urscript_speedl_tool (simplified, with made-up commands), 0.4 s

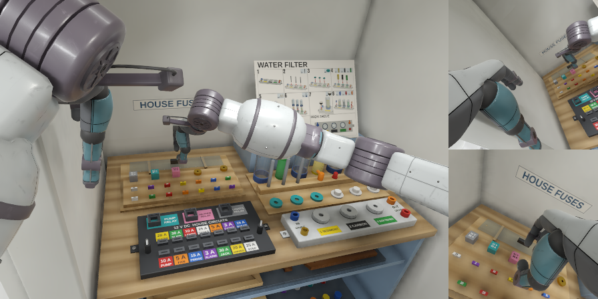R -110 528 817, -15 99 0, -28 -4 96, 19, tips 24 31 133, 25 86 135, 8 55 93. L -191 241 400, -19 96 18, 34 24 -91, 119, tips 22 14 152, 30 -130 154, 6 -130 154. Base. Camera 650, 4 52 85, 100 -7 0

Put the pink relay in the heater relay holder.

right: speedl(in_tool([-0.014, 0.060, 0.116, 0.00, -0.01, 0.02]), a=5)
right: rq_move(212)
right: set_thumb([0.000, 0.000, 0.000])
right: set_index([0.000, 0.000, 0.000])
right: set_middle([0.000, 0.000, 0.000])
left: speedl(in_tool([0.000, 0.000, 0.000, 0.00, 0.00, 0.00]), a=5)
left: rq_move(0)
left: set_thumb([0.000, 0.000, 0.000])
left: set_index([0.000, 0.000, 0.000])
left: set_middle([0.000, 0.000, 0.000])
set_base([0.000, 0.000, 0.000])
